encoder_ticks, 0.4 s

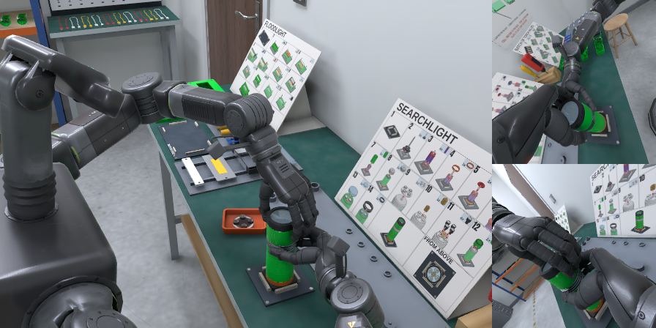R joints 66 54 -66 107 -45 31 -166, 466 -45 910, -40 88 -26, 91 42 1, 50, tips 17 15 124, 22 81 125, 5 79 125, -11 78 121, -28 76 109. L joints 108 26 -83 101 100 -62 -1, 463 -37 950, 0 1 -100, -24 97 1, 62, tips 15 -8 124, 21 -85 125, 4 -85 125, -13 -85 122, -27 -88 109. Torso joints 179. Base. Camera 33 -610 1533, 44 72 -53, 85 -52 0
2803,2663,1296,3266,1534,2398,161,50,17,15,124,22,81,125,5,79,125,-11,78,121,-28,76,109,3278,2347,1101,3192,3181,1338,2040,62,15,-8,124,21,-85,125,4,-85,125,-13,-85,122,-27,-88,109,179,0,0,2048

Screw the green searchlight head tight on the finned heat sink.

2799,2662,1292,3260,1532,2399,158,36,15,64,105,21,52,118,5,63,121,-11,71,120,-28,76,109,3405,2306,984,3316,2912,1270,2765,62,15,-8,124,21,-86,125,4,-85,125,-13,-86,122,-27,-88,109,179,0,0,2048
